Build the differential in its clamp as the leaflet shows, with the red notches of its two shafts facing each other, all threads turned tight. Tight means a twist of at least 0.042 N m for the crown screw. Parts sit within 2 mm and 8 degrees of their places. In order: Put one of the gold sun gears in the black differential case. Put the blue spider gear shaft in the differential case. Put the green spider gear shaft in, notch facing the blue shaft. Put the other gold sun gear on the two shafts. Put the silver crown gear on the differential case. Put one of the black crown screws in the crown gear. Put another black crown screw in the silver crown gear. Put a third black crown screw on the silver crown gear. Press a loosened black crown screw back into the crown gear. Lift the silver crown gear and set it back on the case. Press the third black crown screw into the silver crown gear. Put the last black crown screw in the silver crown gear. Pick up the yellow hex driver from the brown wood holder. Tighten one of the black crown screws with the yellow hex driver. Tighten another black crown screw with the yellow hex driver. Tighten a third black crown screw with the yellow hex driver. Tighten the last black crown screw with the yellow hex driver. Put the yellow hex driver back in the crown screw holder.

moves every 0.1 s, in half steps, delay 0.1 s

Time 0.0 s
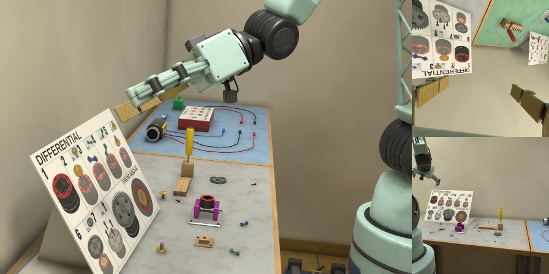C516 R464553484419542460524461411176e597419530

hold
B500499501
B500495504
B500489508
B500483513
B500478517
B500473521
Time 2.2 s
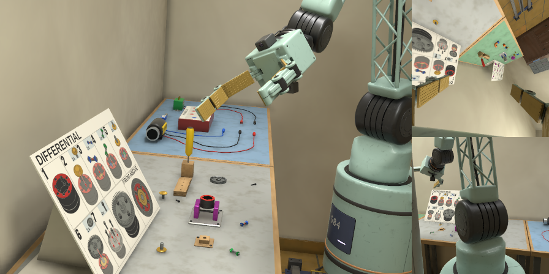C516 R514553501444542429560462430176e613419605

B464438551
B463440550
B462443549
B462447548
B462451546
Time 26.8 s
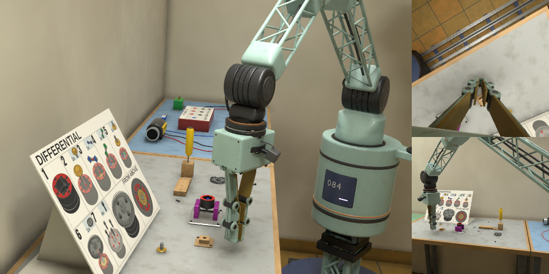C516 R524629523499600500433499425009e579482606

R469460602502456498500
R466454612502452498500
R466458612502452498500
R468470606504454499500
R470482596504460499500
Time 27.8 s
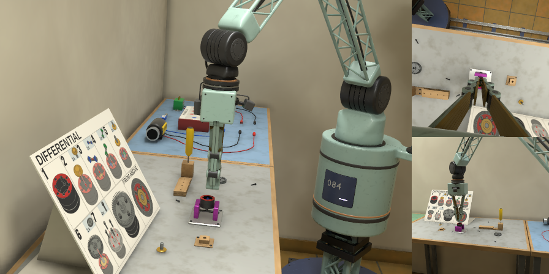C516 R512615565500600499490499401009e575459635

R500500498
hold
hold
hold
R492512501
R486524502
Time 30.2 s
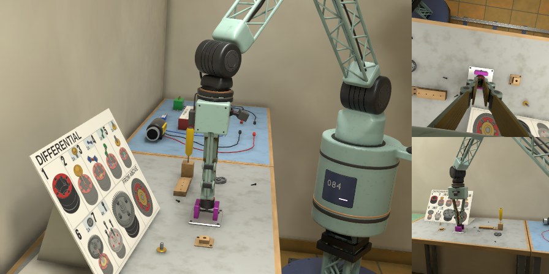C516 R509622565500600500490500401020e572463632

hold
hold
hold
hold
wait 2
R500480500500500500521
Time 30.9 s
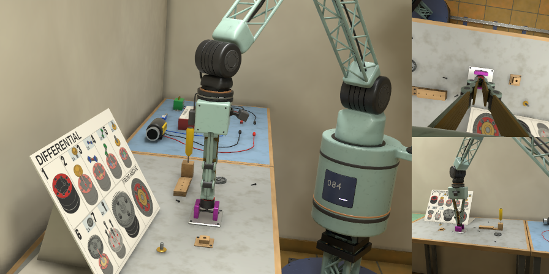C516 R509622565500600500490500401013e572463632

R498462498500504500500
R494466489498516502500
R486488475494530501500
R478500458490546500500
R472502447486560500500
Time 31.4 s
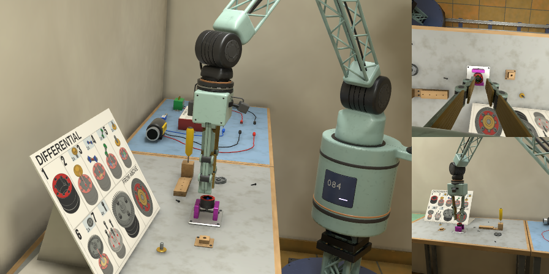C516 R507616562499600497478497403034e573461634

R469504440482568499500
R467504440480572497500
R467502440481572495500
R466504438481572495500
R466504438479572494500
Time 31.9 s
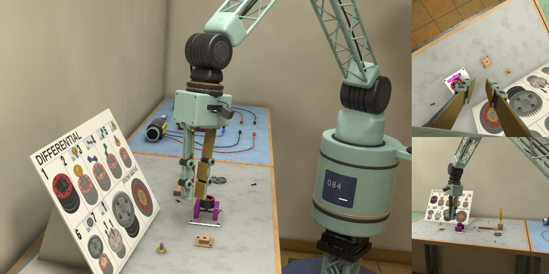C516 R499617547497599485424488436034e569466630

R468504438477572492500
R467506440477570490500
R467510440478570488500
R469520442478564488500
R472530449479556491500
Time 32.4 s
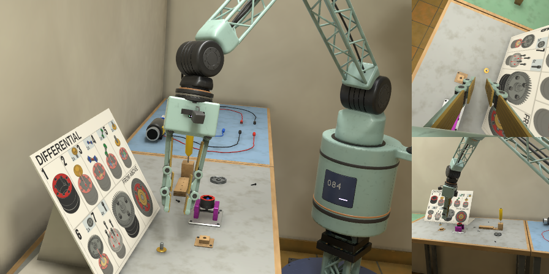C516 R491618532492596474401490494034e565473626

R480524462483542493500
R489508478488526496500
R495498491492512499500
hold
R500500500
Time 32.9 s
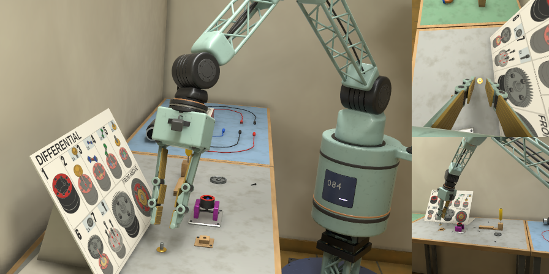C516 R485623522487593466406500534034e563478622

hold
hold
hold
hold
R497514493500500500483
R496530487
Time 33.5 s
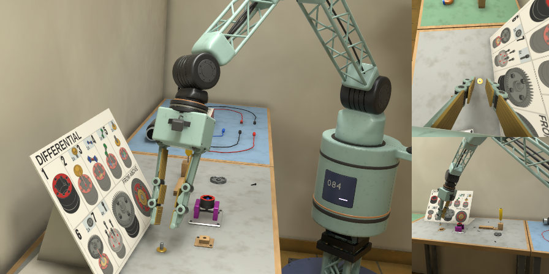C516 R485623522487593465406500535034e563478623

R493546483
R493548481
R494538485
R497520491
hold
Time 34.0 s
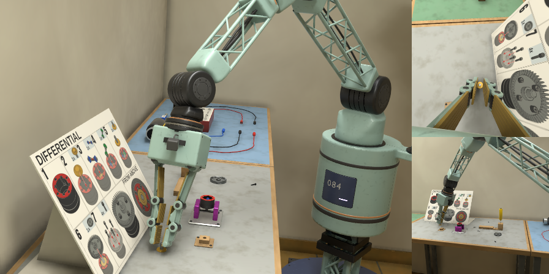C516 R484633518488593465406500535017e559486618

R500502500
hold
hold
hold
R500500500500498500483
hold
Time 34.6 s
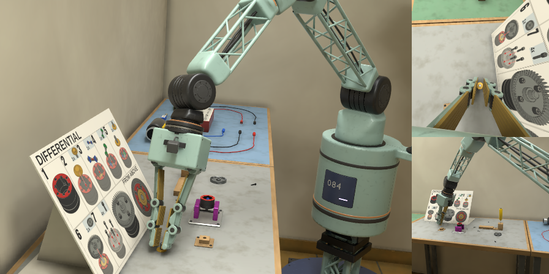C516 R484634517487593465406500535018e559486617

R500500500500500500500
hold
hold
hold
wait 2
R500480502
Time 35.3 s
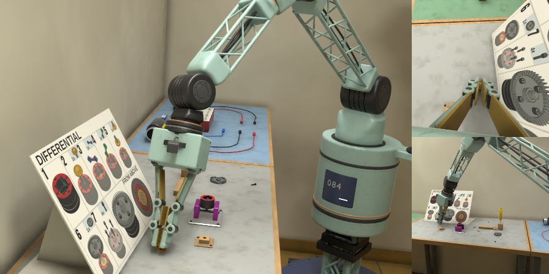C516 R484634517487593465406500534006e559486617

R501460504
R511456520
R520470538502502498500
R534470564
R543466582
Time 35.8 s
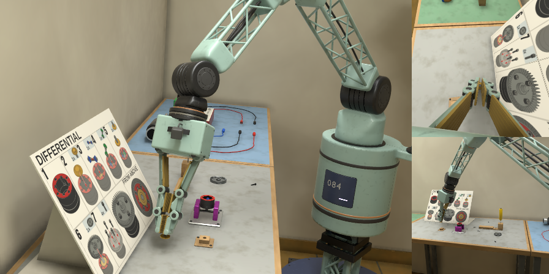C516 R486626521487593465406500535006e562479622

R549464595503502496500
R551464597
R551466597505502495500
R551470596505502497500
R548480589505504497500
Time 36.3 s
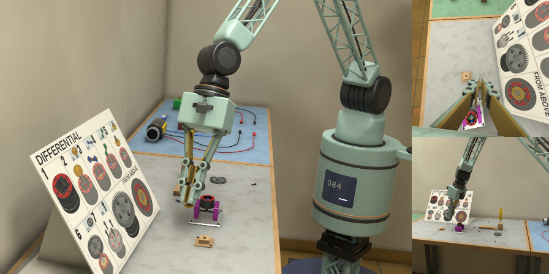C516 R497617544486592464407500536006e572459638

R544486580
R531492558504502499500
R519492535
R508496513
hold
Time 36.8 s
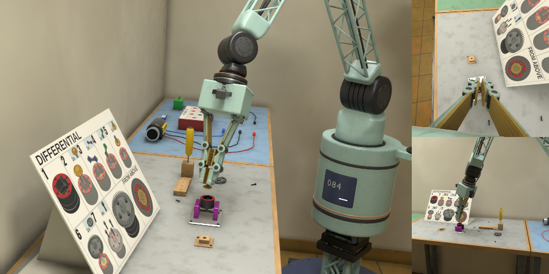C516 R509612565484592465408499539006e580447650

hold
R500500500
hold
hold
hold
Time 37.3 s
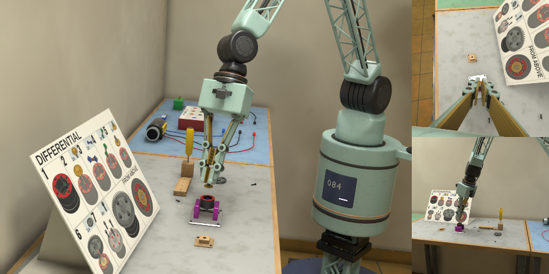C516 R509612565485593466408500539006e580447649

R500516500
R500530500
R500536500
R502530502
R500518500
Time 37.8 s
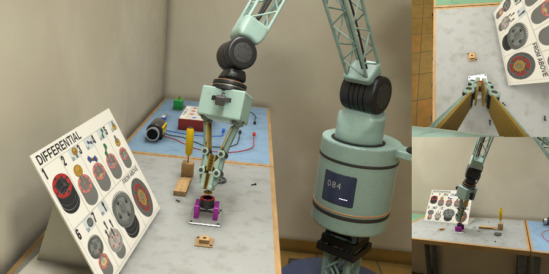C516 R509617565485593466408500539006e578450647

hold
hold
R500500500
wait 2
R500502500
R500504500
